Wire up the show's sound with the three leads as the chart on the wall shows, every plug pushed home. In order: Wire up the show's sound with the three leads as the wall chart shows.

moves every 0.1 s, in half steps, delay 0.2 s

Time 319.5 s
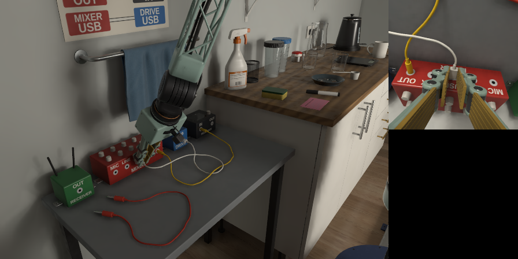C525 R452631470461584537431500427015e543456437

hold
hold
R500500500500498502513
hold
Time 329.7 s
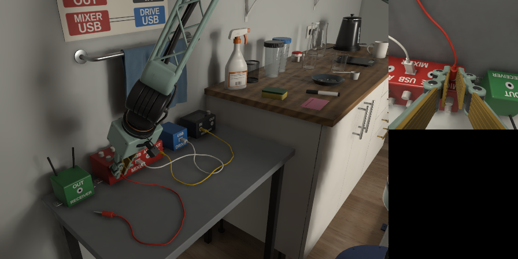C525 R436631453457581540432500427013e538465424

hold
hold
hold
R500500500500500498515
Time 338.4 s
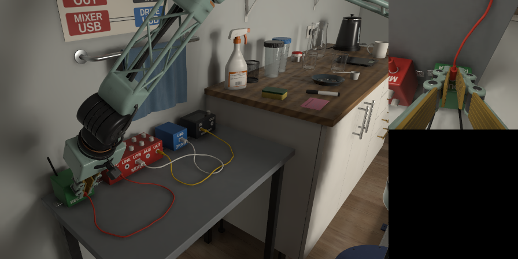C525 R415631430458582539432500427013e533479409

R498500502
R500500500
R500498500
hold
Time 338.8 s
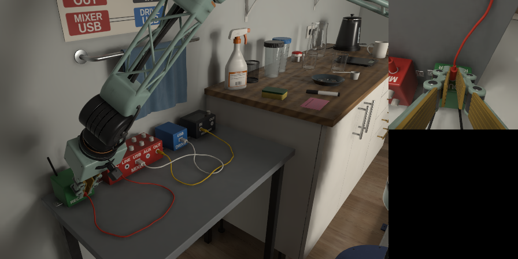C525 R415631430457581539432500427013e533479409

hold
R500500502502500502515
hold
hold
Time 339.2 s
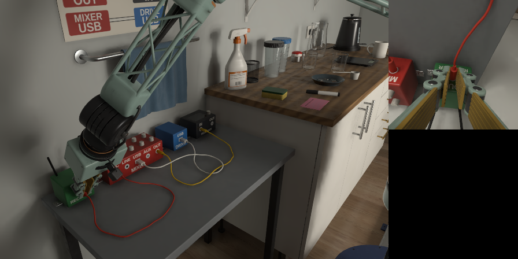C525 R415631430457581540432500427013e533479409

hold
hold
hold
hold
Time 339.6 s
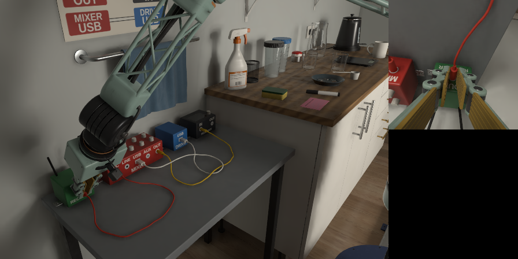C525 R415631430457581540432500427028e533479409

hold
R502498498
R504488496
R507476493500500500532
R515456486
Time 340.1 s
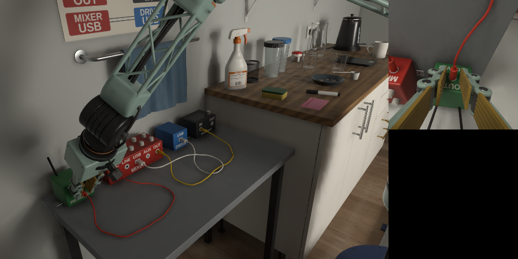C525 R415631430457581540432500427028e534478409

R524440479
R533422468
R542418461
R544420461
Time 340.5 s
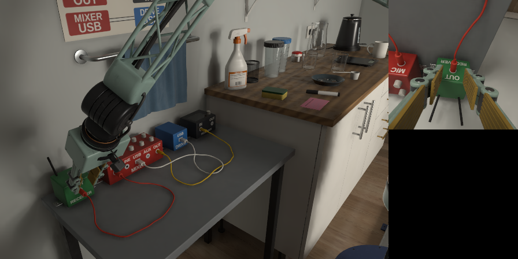C525 R419619426456581539432499426058e539467406

R542428463
R531448472
R520468482
R507488495
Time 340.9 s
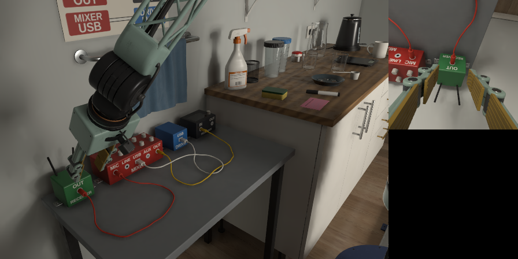C525 R427604418455580539433499426060e547453402

hold
hold
hold
hold
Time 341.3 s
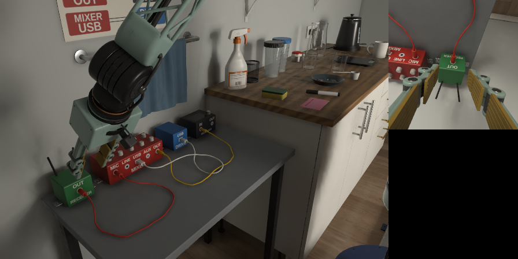C525 R428603417457581540432500427060e548452402

hold
hold
hold
hold
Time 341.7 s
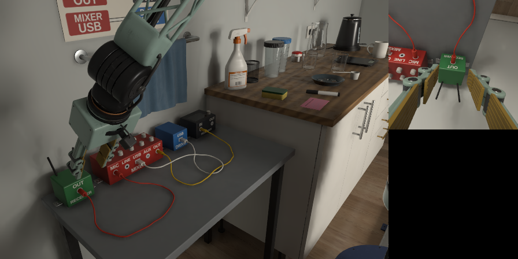C525 R428603417457581540432500427060e548452402

hold
hold
hold
hold
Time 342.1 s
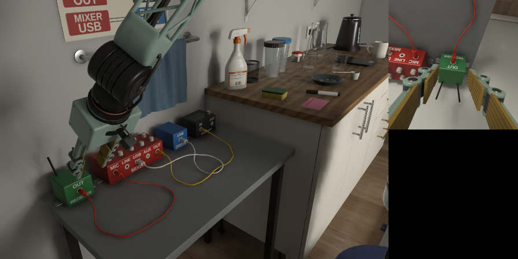C525 R428603417457581540432500427060e548452402

done
